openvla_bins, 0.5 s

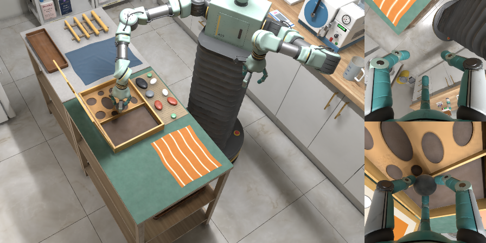R -333 -85 1903, -18 63 75, 89 43 -14, 46, tips 0 -31 146, 26 15 146, -28 16 146. L 310 -191 1636, -9 58 81, -43 -75 50, 73, tips 0 45 146, 39 -22 146, -39 -22 146. Base. Camera 1604, 9 -58 -81

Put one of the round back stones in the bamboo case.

58 139 124 125 123 131 56 128 128 128 128 128 128 128 128 128 128 128 128 128 128 128 132 128 128 128 128 128 128 128 128 128 128 128 128
